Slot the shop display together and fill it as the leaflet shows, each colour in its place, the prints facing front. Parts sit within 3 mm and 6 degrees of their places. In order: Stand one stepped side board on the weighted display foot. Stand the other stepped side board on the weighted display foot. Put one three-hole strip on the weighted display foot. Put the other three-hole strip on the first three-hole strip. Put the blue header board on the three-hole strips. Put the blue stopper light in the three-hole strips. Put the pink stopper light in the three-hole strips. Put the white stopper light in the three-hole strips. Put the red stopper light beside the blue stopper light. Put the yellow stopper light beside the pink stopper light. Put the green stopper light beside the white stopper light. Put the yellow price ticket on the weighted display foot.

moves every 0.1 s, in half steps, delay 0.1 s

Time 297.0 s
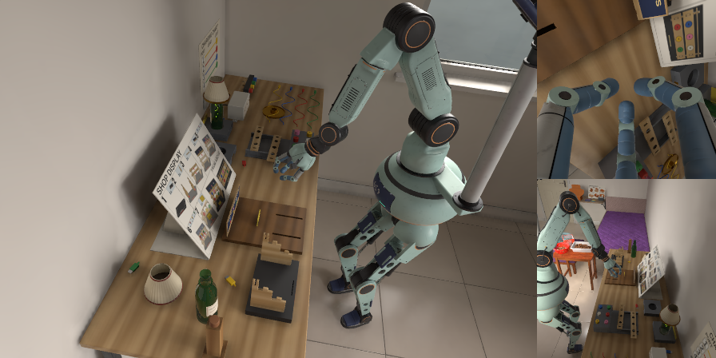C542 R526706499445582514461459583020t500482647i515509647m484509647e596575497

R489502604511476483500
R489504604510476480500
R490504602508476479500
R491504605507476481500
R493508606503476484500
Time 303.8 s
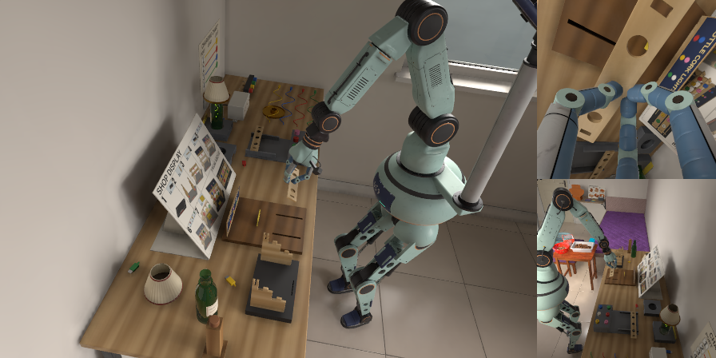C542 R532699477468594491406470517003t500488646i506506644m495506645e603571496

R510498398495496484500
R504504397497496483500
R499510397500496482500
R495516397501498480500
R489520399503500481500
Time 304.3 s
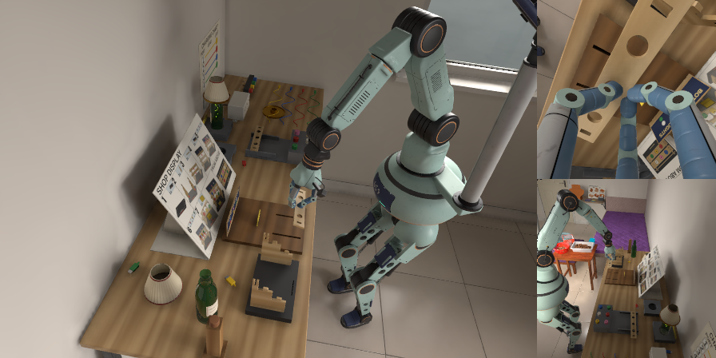C542 R535700449483598488402485515003t500488646i506506644m495506645e598576485

R485524399505498480500
R482528400506498483500
R481530399507500486500
R480528401506500487500
R479528412507502490500
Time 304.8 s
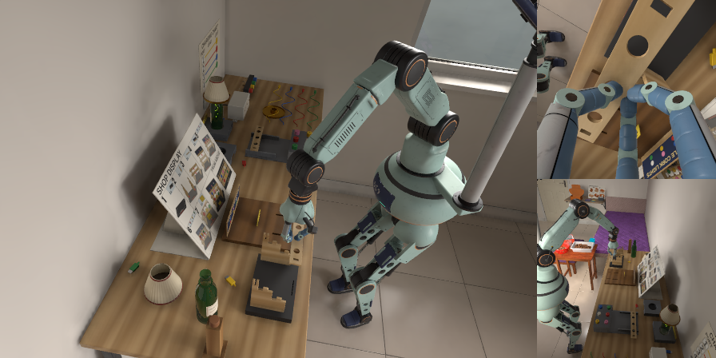C542 R531706421500600494401501514003t500488647i506506644m495506645e587593468

R474530425506504492500
R469528449503504495500
R468526471501504498500
R474520485
R484512492
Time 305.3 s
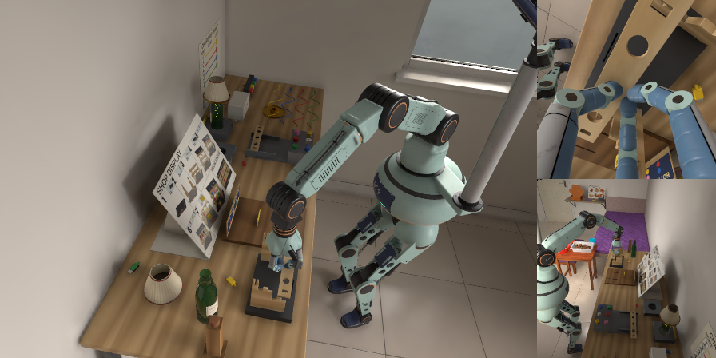C542 R524714404507600499402507517003t500488647i506506644m495506645e579614455

R490504497
R496500500
hold
hold
R500502500499500497500
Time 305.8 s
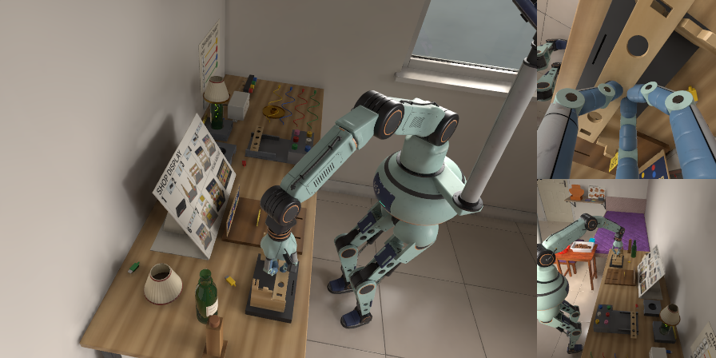C542 R522715403507600498402507518003t500488647i506506644m495506645e578618455

R500506500498500495500
R500510500499500493500
R500512500499500493500
R498510499
R499510502
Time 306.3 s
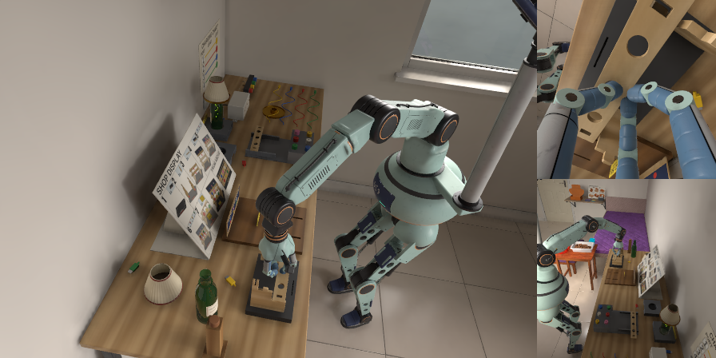C542 R522718403512599497402512517003t500488647i506506644m495506645e577621455

R500510500
R500510500
R500510500
R500510500
R500510500
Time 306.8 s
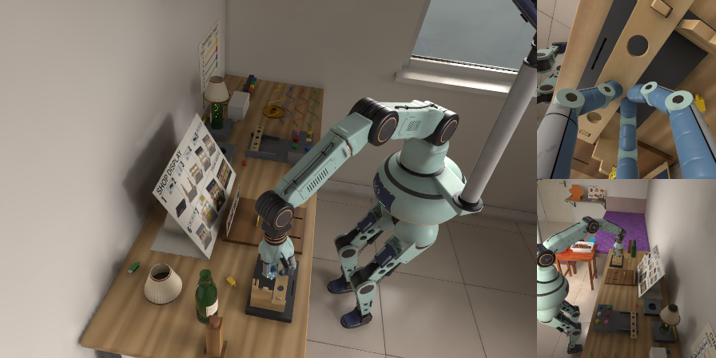C542 R522720403512599497402512517003t500488647i506506644m495506645e576623454

R500506500
R500504500
hold
hold
R500500500
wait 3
Rt500515492i488491492m513490490
Rt500509495i494494496m506494495
Rt500501499i503499501m497499500
Rt500497500i508502503m491502502
Ri509502503m491502502
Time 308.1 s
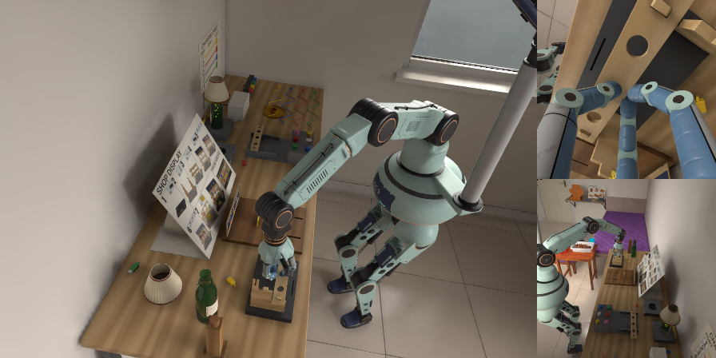C542 R522721403512599497402512517006t500486647i507506644m493506645e576623454

Rm492502502
Rm496501501
Ri500500501m500499500
Ri499500500m501499500
hold
Rm501500500
R500496500t500498500i501501500m499501500
R500486500
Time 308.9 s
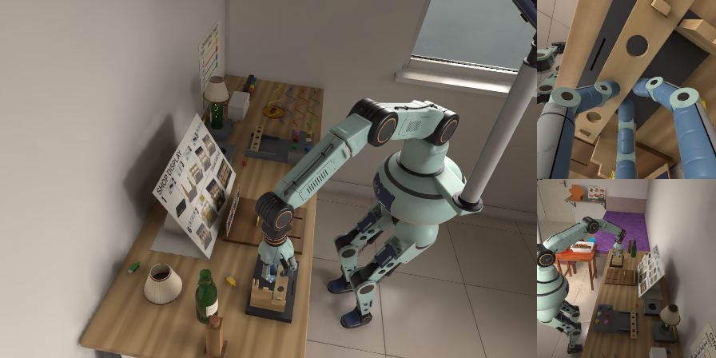C542 R522721403512599497402512517016t500484647i514508647m486508647e576624454

R505470503
R514448507501500498500
R522430513500500500500
R527422522498498504500
R524428537496498505500
